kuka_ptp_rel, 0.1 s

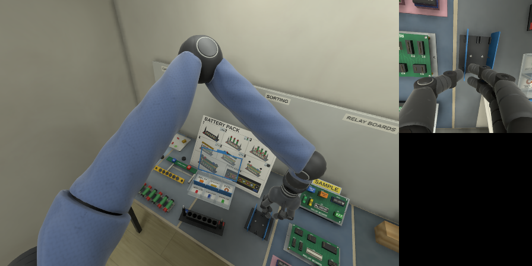R joints 148 58 68 109 54 16 78, -111 -873 78, 4 2 -100, 97 24 5, 8, tips 0 -16 176, 15 14 178, -15 15 178. Torso joints 660. Base. Camera -146 -382 845, 53 -54 -65, -71 -70 1

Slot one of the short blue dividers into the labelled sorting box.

PTP_REL {A1 -0.04, A2 0.53, A3 0.52, A4 -0.14, A5 -0.42, A6 -0.50, A7 -0.07}
GRIP(8.0)
